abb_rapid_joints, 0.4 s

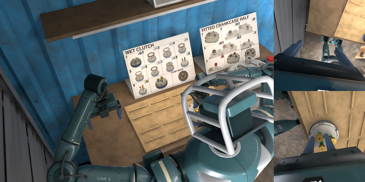R joints 94 47 -93 121 -89 89 163, 379 -163 107, 0 -1 -100, 100 1 0, 34. L joints 135 68 -97 111 -60 115 -131, 336 319 338, 0 -1 -100, 0 -100 1, 110. Torso joints 387. Base. Camera -271 389 1126, 65 -23 -73, -39 -92 -6
T_ROB_R: MoveAbsJ [93.5,47.2,-93.4,120.9,-88.7,88.6,163.3], vmax, fine, tool0;
T_ROB_R: g_MoveTo 33.6;
T_ROB_L: MoveAbsJ [135.5,67.9,-97.4,110.6,-59.9,115.3,-131.4], vmax, fine, tool0;
T_ROB_L: g_MoveTo 110.0;
Set_torso [387.2];
Set_base [0.0,0.0,0.0];

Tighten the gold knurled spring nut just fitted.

T_ROB_R: MoveAbsJ [92.7,47.2,-93.0,120.8,-89.1,88.7,114.1], vmax, fine, tool0;
T_ROB_R: g_MoveTo 30.8;
T_ROB_L: MoveAbsJ [135.3,68.1,-97.5,111.0,-60.1,115.0,-131.4], vmax, fine, tool0;
Set_torso [389.6];
